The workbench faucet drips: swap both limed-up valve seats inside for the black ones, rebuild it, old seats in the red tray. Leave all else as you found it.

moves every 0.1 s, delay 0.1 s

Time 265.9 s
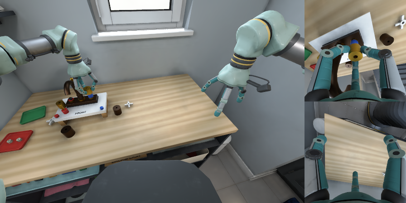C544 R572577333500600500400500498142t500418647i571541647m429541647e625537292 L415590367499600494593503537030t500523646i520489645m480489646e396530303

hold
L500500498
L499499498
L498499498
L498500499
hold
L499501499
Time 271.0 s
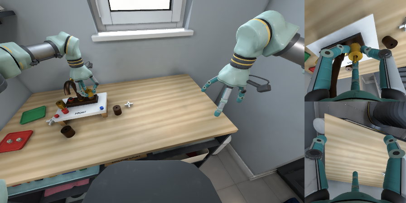C544 R572577333500600500400500498142t500418647i571541647m429541647e625537292 L415596368499600494593503537030t500523646i520489646m480489646e396533303

L500501499
L500501499
L500501499
L501502498
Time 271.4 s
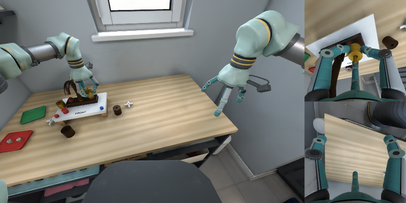C544 R572577333500600500400500498142t500418647i571541647m429541647e625537292 L415596369499600494593503537030t500523646i520489646m480489646e396533304

hold
L500502498i487509493
hold
L500501498499501500500
hold
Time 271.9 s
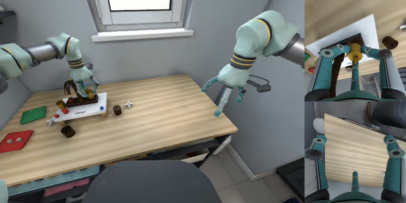C544 R572577333500600500400500498142t500418647i571541647m429541647e625537292 L415597369499600494593503537030t500523646i521489646m480489645e396534304

L500501499499500499500
L500499499500500500500
hold
hold
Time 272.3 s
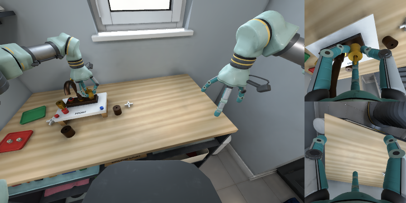C544 R572577333500600500400500498142t500418647i571541647m429541647e625537292 L415597369499600493593503537030t500523646i521489646m480489645e396534304

L500499498
hold
hold
hold
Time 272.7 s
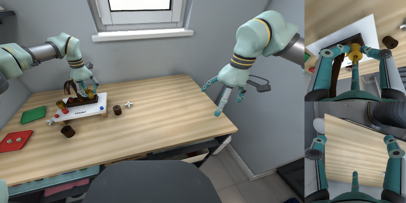C544 R572577333500600500400500498142t500418647i571541647m429541647e625537292 L415596369499600494593503537030t500523646i521489646m480489645e396533304

L500501499
hold
hold
L500495498
L500488498
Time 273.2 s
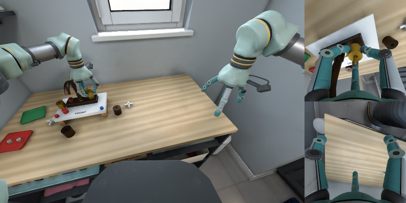C544 R572577333500600500400500498142t500418647i571541647m429541647e625537292 L415597369499600494593503537030t500523646i521489646m480489645e396534304

L500482498
L500479499
L501483498
hold
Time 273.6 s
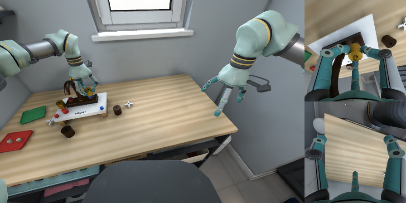C544 R572577333500600500400500498142t500418647i571541647m429541647e625537292 L415592368499600494593503537030t500523646i521489645m480489645e397531303

hold
hold
hold
hold
hold
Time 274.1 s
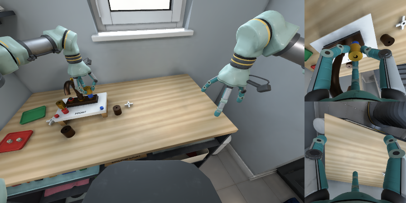C544 R572577333500600500400500498142t500418647i571541647m429541647e625537292 L415591368499600494593503537030t500523646i521489645m480489645e397530303

Li486508493m511510495
hold
hold
L499500499499500499500
L499502499496500498500
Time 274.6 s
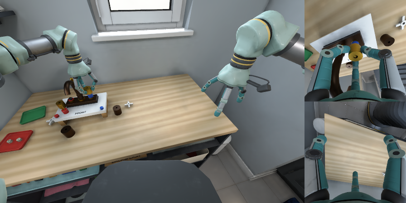C544 R572577333500600500400500498142t500418647i571541647m429541647e625537292 L415591368499600494593503537031t500523646i520489645m479489646e397530303

L500504499494500497500
L500506499m513509494
L501506499
L501507498
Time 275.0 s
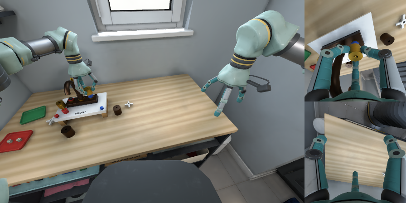C544 R572577333500600500400500498142t500418647i571541647m429541647e625537292 L415592368501599489593503537031t500523646i520489645m479489646e399531305

L500507498
L500507498
L500507498
L500506498
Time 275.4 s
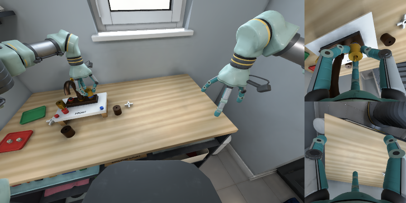C544 R572577333500600500400500498142t500418647i571541647m429541647e625537292 L415595368502599488593503537031t500523646i520489645m479489646e399533306

L500506498
hold
hold
hold
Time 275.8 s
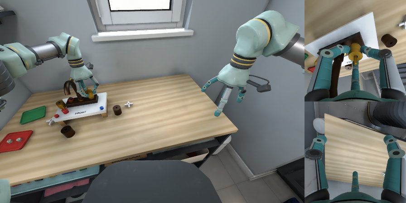C544 R572577333500600500400500498142t500418647i571541647m429541647e625537292 L415597368502599488593503537031t500523646i520489645m479489646e399534306

Li487510494
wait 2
L500499499500515499500t500489496i488509494m511508495
L501499499500530497500t500490496i490508494m510508495
L501499499501543495500t500491497i491507495m509507496
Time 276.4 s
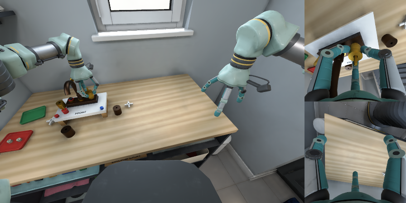C544 R572577333500600500400500498142t500418647i571541647m429541647e625537292 L415597368502599488595502531031t500523646i520489646m479489646e399534306

L501499499501546494500t500493497i493505496m507505497
L500499499501535495500t500498499i498502499m502502499
L500499499500518498500t500501500i501500500m499500500
L500499498500488502500t500502500i502499500m499499500
